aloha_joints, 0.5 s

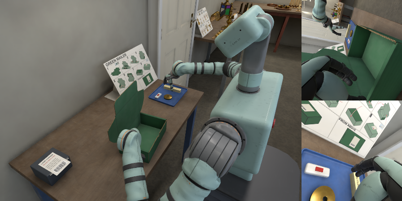R joints 32 66 -31 99 60 -86 93, 528 -415 93, 0 0 -100, 85 -53 0, 81, tips 12 -9 104, 18 88 104, 3 88 105. L joints 16 39 -16 130 73 -77 -21, 422 144 129, 50 -4 -87, -17 97 -14, 31, tips 12 -18 104, 17 -61 106, 4 -61 105. Torso joints 256. Base. Camera -1 616 804, 44 -68 -58, -84 -55 0
[0.271, 0.680, -0.284, 2.268, 1.280, -1.347, -0.369, 0.39, 0.012, -0.018, 0.104, 0.017, -0.061, 0.106, 0.004, -0.061, 0.105, 0.564, 1.146, -0.537, 1.734, 1.054, -1.508, 1.617, 1.00, 0.012, -0.009, 0.104, 0.018, 0.088, 0.104, 0.003, 0.088, 0.105, 0.256, 0.000, 0.000, 0.000]

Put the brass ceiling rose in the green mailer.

[0.271, 0.680, -0.284, 2.268, 1.280, -1.347, -0.369, 0.38, 0.012, -0.017, 0.104, 0.017, -0.061, 0.106, 0.004, -0.061, 0.105, 0.515, 1.048, -0.588, 1.632, 0.885, -1.374, 1.591, 0.99, 0.012, -0.007, 0.105, 0.018, 0.086, 0.105, 0.003, 0.086, 0.105, 0.256, 0.000, 0.000, 0.000]
